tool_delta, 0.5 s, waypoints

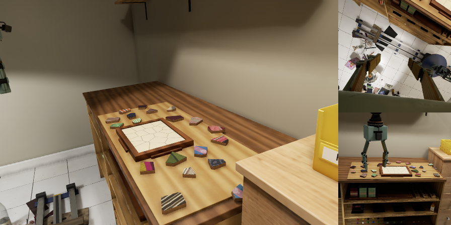R -642 157 867, 1 100 -1, 69 -1 -72, 107. Base. Camera 1230, -2 33 94, 100 7 0

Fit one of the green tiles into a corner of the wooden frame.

R600535503501501428453 B500500500
